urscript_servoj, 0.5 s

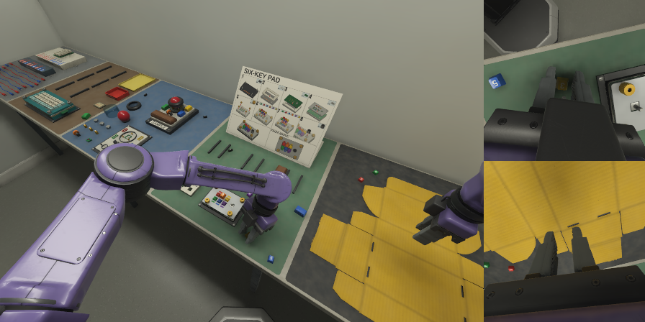R joints 139 113 53 129 29 138 97, 333 -440 153, 0 0 -100, -77 64 0, 24. L joints 92 2 67 86 -40 -108 -117, 372 -8 22, -25 33 -91, 80 60 0, 26. Torso joints 748. Base. Camera 129 2 641, 66 1 -75, 2 -100 0
servoj([2.4245, 1.9774, 0.9275, 2.2434, 0.5135, 2.4100, 1.7004]) # right
rq_move(190) # right
servoj([1.5986, 0.0264, 1.1700, 1.5042, -0.6953, -1.8831, -2.0464]) # left
rq_move(184) # left
set_torso([0.748])
set_base([0.000, 0.000, 0.0000])

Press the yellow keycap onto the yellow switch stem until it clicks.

servoj([1.5984, 0.0259, 1.1696, 1.5031, -0.6951, -1.8831, -2.0472]) # left
rq_move(200) # left
set_base([0.000, 0.000, 0.0003])
